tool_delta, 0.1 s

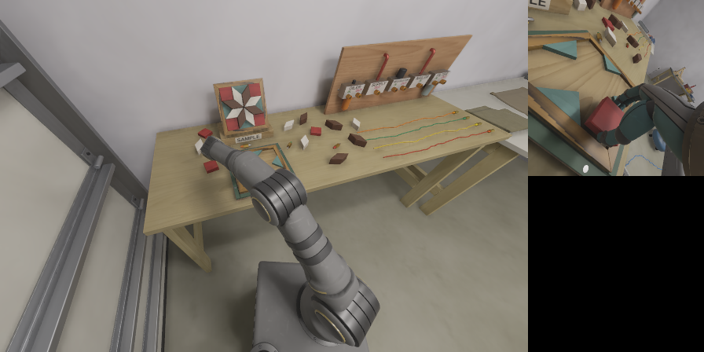R -62 555 470, 0 100 0, 95 0 30, 52, tips 12 7 104, 17 71 105, 3 72 105. Base. Camera 1459, 0 76 65, 100 0 0

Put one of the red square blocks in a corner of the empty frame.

R500500508500500500485t502515499i500490500m500496500
